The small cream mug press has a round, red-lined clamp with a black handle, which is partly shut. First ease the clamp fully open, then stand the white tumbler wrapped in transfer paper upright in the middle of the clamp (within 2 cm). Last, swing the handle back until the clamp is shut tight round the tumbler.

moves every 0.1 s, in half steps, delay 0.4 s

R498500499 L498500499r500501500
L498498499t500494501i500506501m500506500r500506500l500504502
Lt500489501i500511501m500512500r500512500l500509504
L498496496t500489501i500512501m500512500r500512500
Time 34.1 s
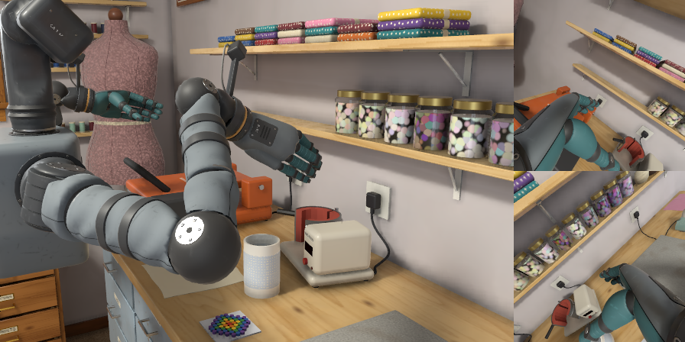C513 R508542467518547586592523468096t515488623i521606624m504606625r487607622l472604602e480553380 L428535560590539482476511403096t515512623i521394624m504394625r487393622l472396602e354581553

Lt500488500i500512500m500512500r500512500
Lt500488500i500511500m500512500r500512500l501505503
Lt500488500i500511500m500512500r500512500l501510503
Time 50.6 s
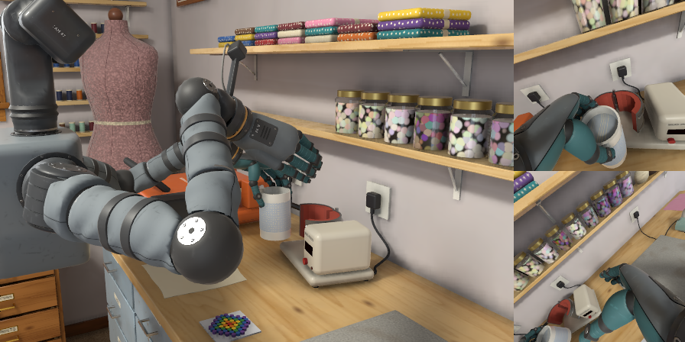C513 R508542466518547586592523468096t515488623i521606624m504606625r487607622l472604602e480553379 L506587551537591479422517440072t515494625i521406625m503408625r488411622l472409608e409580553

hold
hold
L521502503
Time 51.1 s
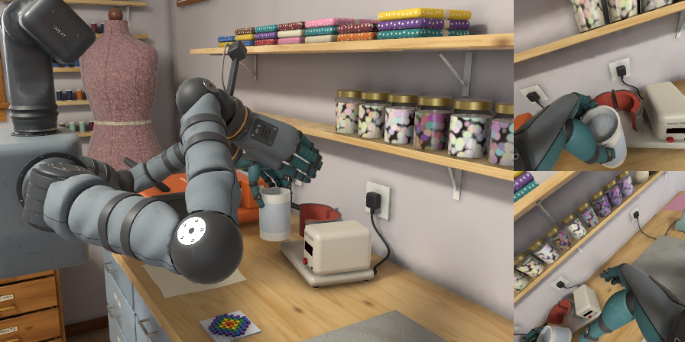C513 R508542466518547586592523468096t515488623i521606624m504606625r487607622l472604602e480553380 L506587551536591479422517440072t515494625i521406625m503408625r488411622l472409608e409580553

L572516503
L564514498
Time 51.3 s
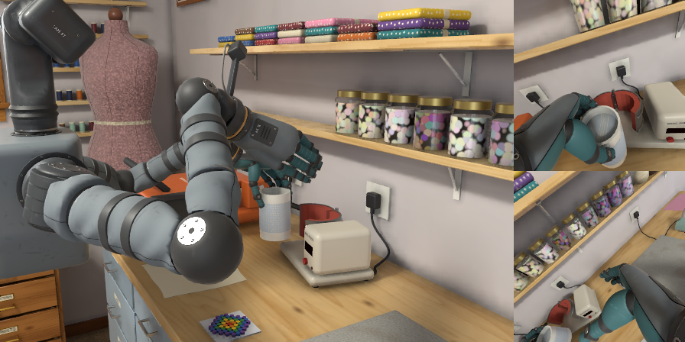C513 R508542466518547586592523468096t515488623i521606624m504606625r487607622l472604602e480553380 L506587551536591479422517440072t515494625i521406625m503408625r488411622l472409608e409580553

L552512491
L540508487
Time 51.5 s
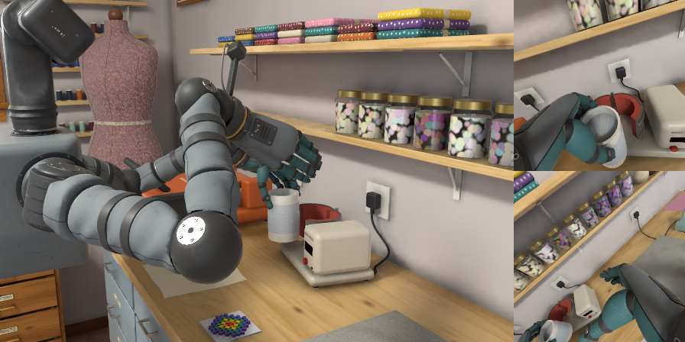C513 R508542467518547586592523468096t515488623i521606624m504606625r487607622l472604602e480553380 L513589551536591479422517440072t515494625i521406625m503408625r488411622l472409608e414579551

L532506484
L521510489
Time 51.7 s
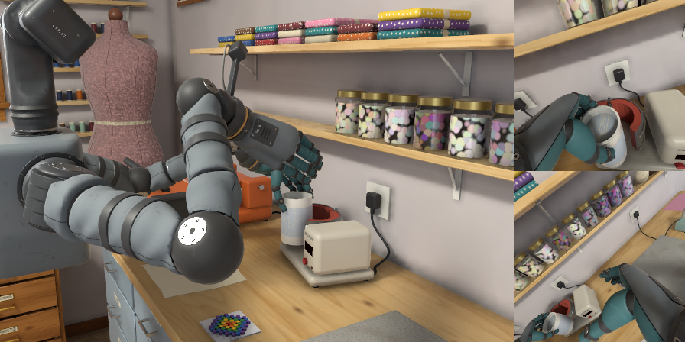C513 R508542466518547586592523468096t515488623i521606624m504606625r487607622l472604602e480553380 L522591552536591478422517440072t515494625i521406625m503408625r488411622l472409608e420577547

L509512493
L502506497
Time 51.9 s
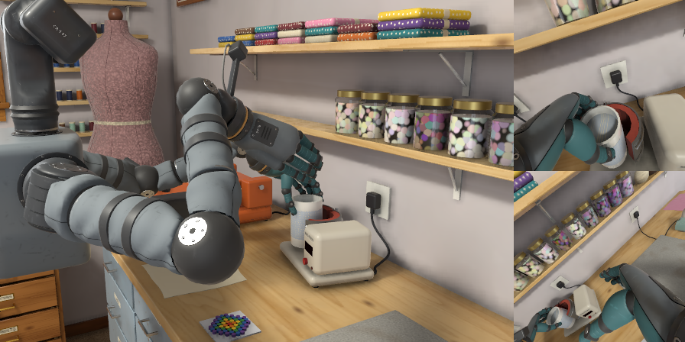C513 R508542466518547586592523468096t515488623i521606624m504606625r487607622l472604602e480553380 L527593551536591478421517440072t515494625i521406625m503408625r488411622l472409608e425575544

hold
hold
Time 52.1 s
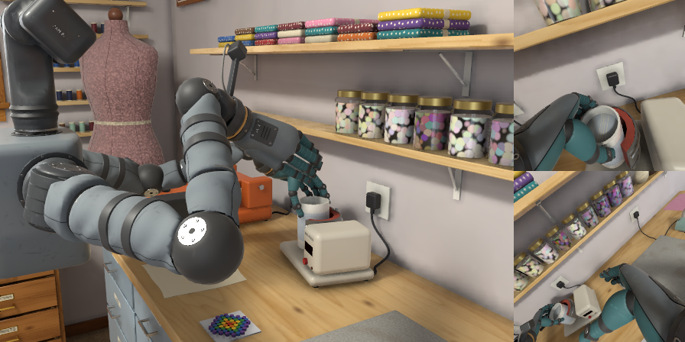C513 R508542466518547586592523468096t515488623i521606624m504606625r487607622l472604602e480553379 L531594549536591479422517440072t515494625i521406625m503408625r488411622l472409608e428574541

hold
Lt501486499i500510501m500503500
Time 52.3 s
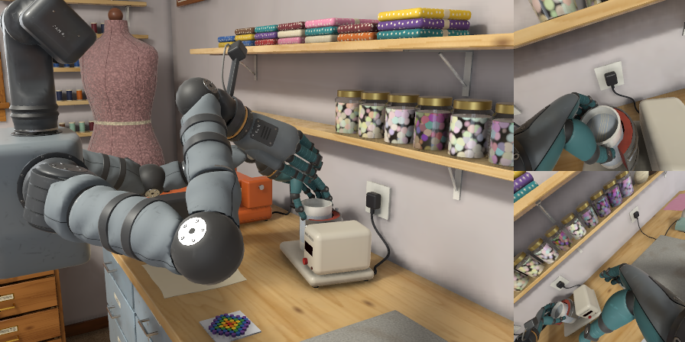C513 R508542466518547586592523468096t515488623i521606624m504606625r487607622l472604602e480553379 L532595549536591479422517440072t515494625i521406625m503408625r488411622l472409608e429574540

Lt500501500i500501500m500501500
L496500500i500499500m500499500r500499500l500499500
L496496500t500501500i500498500m500498500r500498500l500498499
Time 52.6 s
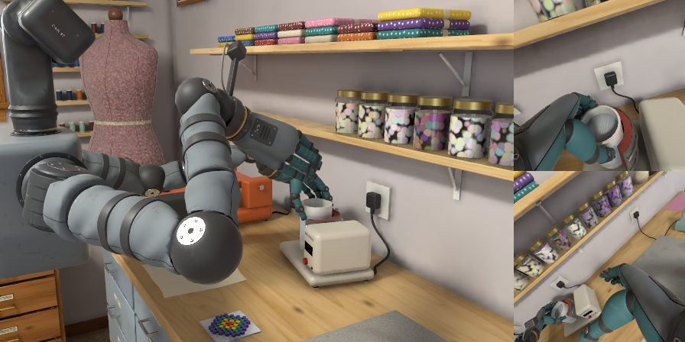C513 R508542466518547586592523468096t515488623i521606624m504606625r487607622l472604602e480553379 L532595548536591479422517440072t515494625i521406625m503408625r488411622l472409608e430573539

L496484500t500501500i500498500m500497500r500497500l500497499
L497468498t500502500i500498500m500497500r500496500l500497499
L496456500t500510500i500495500m500493500r500490500l500492497
L496454500t500510500i500496500r500490500l500492496
